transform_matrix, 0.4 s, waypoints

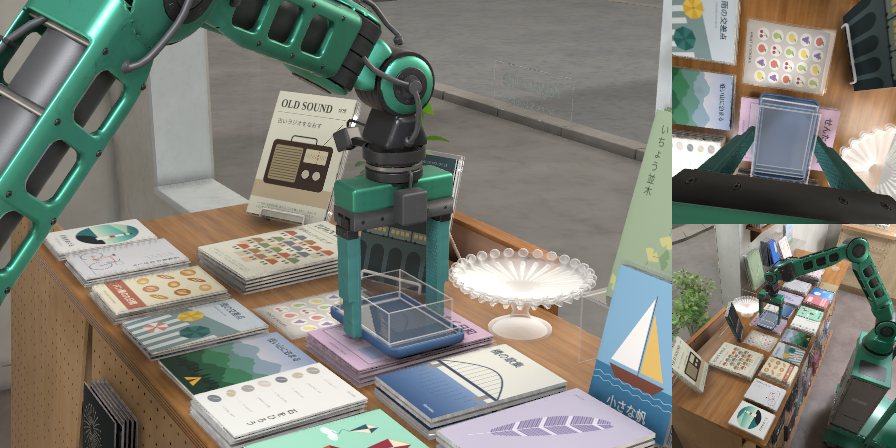R 875 125 43, 0 0 -100, 100 1 0, 100. Camera 255 -901 546, 45 84 -31, 88 -48 -2
matrix: -0.005 1.000 0.000 0.875 1.000 0.005 -0.003 0.125 -0.003 0.000 -1.000 0.043; gripper: 0.100

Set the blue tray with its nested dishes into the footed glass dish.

matrix: -0.005 1.000 0.001 0.903 1.000 0.005 -0.002 0.119 -0.002 0.001 -1.000 0.114; gripper: 0.095
